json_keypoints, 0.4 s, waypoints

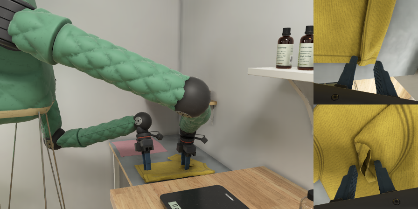R 747 34 823, 0 14 -99, 0 -99 -14, 32. L 545 -5 853, 0 -38 -93, 0 -93 38, 31. Base. Camera 208 -1131 1360, 32 93 -18, 95 -32 0
{"right": {"points": [746.9, 17.6, 942.0, 747.0, 59.6, 826.6, 746.8, 8.1, 819.5]}, "left": {"points": [545.3, 40.1, 964.0, 544.9, -29.2, 862.7, 544.9, 18.2, 843.2]}, "base": [0.0, 0.0, 0.000]}

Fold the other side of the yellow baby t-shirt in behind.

{"right": {"points": [777.6, 69.7, 943.3, 777.6, 113.7, 828.7, 777.4, 62.4, 820.8]}, "left": {"points": [545.4, 40.7, 963.9, 544.9, -28.5, 862.6, 544.9, 18.9, 843.2]}, "base": [0.0, -0.1, 0.000]}
